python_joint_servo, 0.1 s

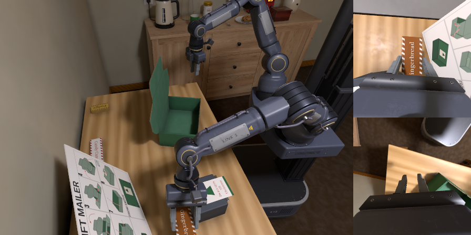R joints 8 25 21 92 -30 72 -7, 477 -212 153, 0 0 -100, -49 87 0, 28. L joints 18 46 -1 56 -51 64 -87, 594 540 100, 6 51 -86, 99 5 10, 56. Torso joints 403. Base. Camera 627 787 758, -4 -73 -68, -100 6 -1
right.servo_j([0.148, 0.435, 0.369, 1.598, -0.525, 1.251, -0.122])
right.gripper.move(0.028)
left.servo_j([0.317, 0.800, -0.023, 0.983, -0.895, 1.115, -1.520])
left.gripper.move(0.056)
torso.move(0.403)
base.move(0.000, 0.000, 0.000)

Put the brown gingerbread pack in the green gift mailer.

left.servo_j([0.218, 0.754, -0.026, 1.064, -0.907, 1.169, -1.457])
left.gripper.move(0.047)
